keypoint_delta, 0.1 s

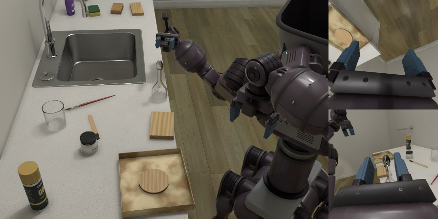R 13 725 1321, -17 -28 -95, -98 -1 18, 45. L 250 641 733, 0 100 0, 77 0 -64, 94. Camera 929, 1 63 78, 100 -2 0

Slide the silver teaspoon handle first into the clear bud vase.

R500497502500501500500501500 L500500500
